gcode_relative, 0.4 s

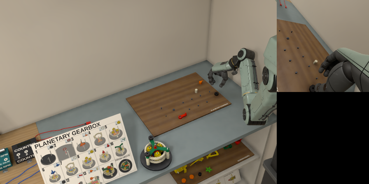R 645 -92 111, 3 3 -100, 81 58 5, 31, tips 20 31 149, 30 81 150, 8 81 150, -13 49 79. Base. Camera -620 694 1271, 75 -18 -64, -30 -95 -8

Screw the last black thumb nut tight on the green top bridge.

G91 G1 X6.6 Y-10.7 Z-51.3 A0.0 B0.0 C0.0 S31.4
